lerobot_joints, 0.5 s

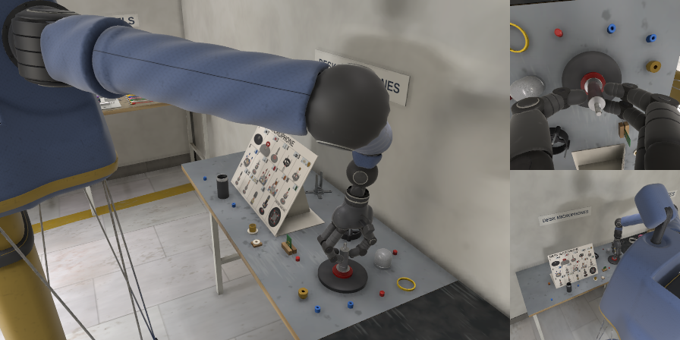R joints 83 64 -111 100 -67 -3 -35, 637 -505 73, -9 4 -100, -94 34 9, 25, tips 0 -25 159, 15 22 160, -15 22 160. Torso joints 867. Base. Camera -54 -1106 797, 49 74 -45, 82 -57 -3
{"j1.pos": 83.0, "j2.pos": 63.8, "j3.pos": -110.7, "j4.pos": 99.5, "j5.pos": -66.5, "j6.pos": -3.0, "j7.pos": -35.3, "grip.pos": 16, "thumb_x.pos": 0.0, "thumb_y.pos": -24.5, "thumb_z.pos": 158.6, "index_x.pos": 15.2, "index_y.pos": 22.5, "index_z.pos": 160.2, "middle_x.pos": -15.2, "middle_y.pos": 22.5, "middle_z.pos": 159.8, "t1.pos": 866.9, "forward.pos": 0.0, "left.pos": 0.0, "turn_left.pos": 0.0}

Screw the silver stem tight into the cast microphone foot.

{"j1.pos": 87.8, "j2.pos": 61.5, "j3.pos": -117.6, "j4.pos": 101.7, "j5.pos": -65.9, "j6.pos": -6.7, "j7.pos": -90.1, "grip.pos": 16, "thumb_x.pos": 0.0, "thumb_y.pos": -25.0, "thumb_z.pos": 158.6, "index_x.pos": 15.2, "index_y.pos": 22.6, "index_z.pos": 160.1, "middle_x.pos": -15.2, "middle_y.pos": 22.0, "middle_z.pos": 160.5, "t1.pos": 865.1, "forward.pos": 0.0, "left.pos": 0.0, "turn_left.pos": 0.0}
